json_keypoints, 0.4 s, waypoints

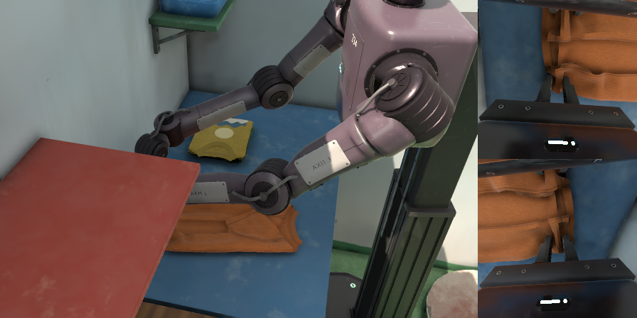R 576 -53 18, 0 0 -100, 100 0 0, 19. L 577 59 17, 1 0 -100, -100 -1 -1, 19. Base. Camera 364 901 987, -1 -77 -64, -100 -1 2
{"right": {"points": [575.8, -53.0, 137.8, 556.5, -52.6, 17.8, 595.9, -52.5, 17.9]}, "left": {"points": [576.1, 58.8, 136.8, 557.5, 58.4, 16.7, 596.6, 58.7, 17.0]}, "base": [0.0, 0.0, 0.000]}

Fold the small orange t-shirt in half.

{"right": {"points": [568.4, -54.8, 133.8, 555.2, -54.5, 13.9, 581.3, -54.7, 13.8]}, "left": {"points": [569.3, 60.6, 132.8, 555.0, 60.4, 12.8, 583.1, 60.6, 12.8]}, "base": [0.0, -0.1, 0.000]}
